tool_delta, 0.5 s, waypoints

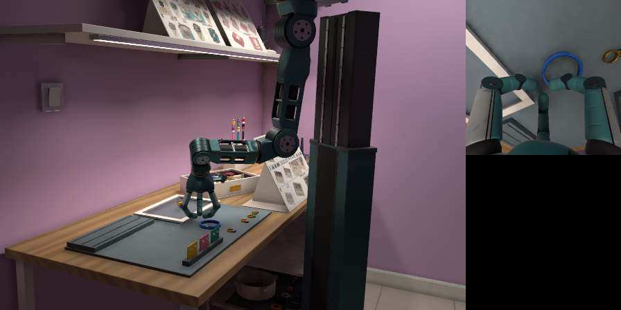R -97 458 1413, 0 100 0, 9 0 -100, 20, tips 0 -18 137, 16 9 137, -16 9 136. Base. Camera 489, 0 17 98, 100 -2 0

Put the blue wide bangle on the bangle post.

R500501522500500499499t500500500i500500500m500500500 B500500500
